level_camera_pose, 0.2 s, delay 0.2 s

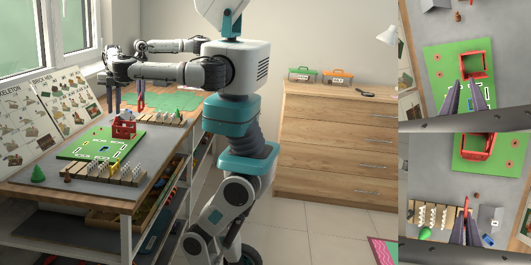R -269 490 1823, 0 100 1, -98 0 18, 6. L -354 491 1588, -1 100 0, 99 1 -15, 24. Base. Camera 641, 2 34 94, 100 -5 0
R433622706500600501402500518006 L411623647499600500599501485024 B500500500

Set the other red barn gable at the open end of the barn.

R433617681501600500401501517000 L411624620500600500599500484024
